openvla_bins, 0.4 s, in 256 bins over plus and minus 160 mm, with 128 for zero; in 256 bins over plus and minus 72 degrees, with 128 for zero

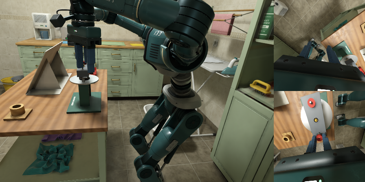R -267 -149 830, -5 91 40, 98 -3 19, 21. L -163 -78 537, -7 92 40, -73 -32 60, 52. Base. Camera 469, 6 -91 -40

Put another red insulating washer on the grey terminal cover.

127 137 132 128 128 128 1 128 128 128 128 128 128 120 128 128 128
